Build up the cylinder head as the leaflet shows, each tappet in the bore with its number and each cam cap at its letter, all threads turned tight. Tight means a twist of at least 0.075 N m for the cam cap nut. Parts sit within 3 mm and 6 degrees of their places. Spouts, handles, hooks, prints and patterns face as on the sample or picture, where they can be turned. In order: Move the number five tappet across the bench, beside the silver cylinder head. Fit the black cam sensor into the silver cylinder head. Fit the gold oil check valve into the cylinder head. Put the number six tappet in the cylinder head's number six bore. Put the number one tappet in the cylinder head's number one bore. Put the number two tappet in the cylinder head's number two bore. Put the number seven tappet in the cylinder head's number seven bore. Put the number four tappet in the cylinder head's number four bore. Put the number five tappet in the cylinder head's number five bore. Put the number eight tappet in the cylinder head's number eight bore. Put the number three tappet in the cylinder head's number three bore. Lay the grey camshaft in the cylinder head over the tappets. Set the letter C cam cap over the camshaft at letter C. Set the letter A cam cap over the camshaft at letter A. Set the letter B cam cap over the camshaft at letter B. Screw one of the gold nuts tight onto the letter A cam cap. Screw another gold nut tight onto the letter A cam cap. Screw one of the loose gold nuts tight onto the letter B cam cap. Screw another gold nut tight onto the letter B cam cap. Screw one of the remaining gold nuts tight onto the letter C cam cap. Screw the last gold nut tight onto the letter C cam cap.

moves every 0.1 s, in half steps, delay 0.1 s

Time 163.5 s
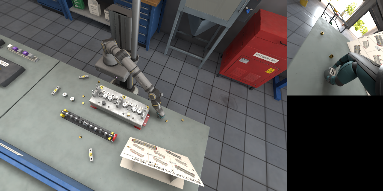C560 R551740340500600500556500417014t513520604i513558605m505537560e480665411

R472418516500510500500
R455396525500518500500m500500497
R441386534500524500500
R433382537500528500500
R428386539500530500500m500500498
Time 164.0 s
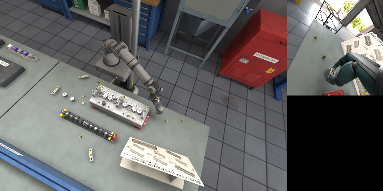C560 R544721345500600500547500412014t513521604i513558605m505537556e474648420

R423390540500532500500
R413400542502536501500
R403412544502540501500t500512497m500501498
R391432543502544501500
R384450542502546501500
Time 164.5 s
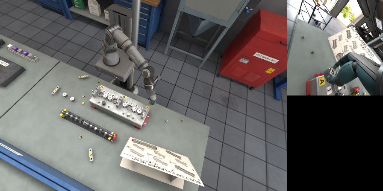C560 R526700353501600500523499403014t513521604i513558605m505537553e464633437

R379464535502548501500
R377470530502548501500
R374474522500548500500
R372476516499548502500
R370482508501548503500
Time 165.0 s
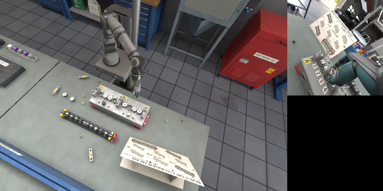C560 R501692360501600500488500401015t512521604i513558605m505538553e457627451

R369490504502548501500
R377520498502544501500
R388552497500540500500
R411586497500532500500
R435600497500524500500
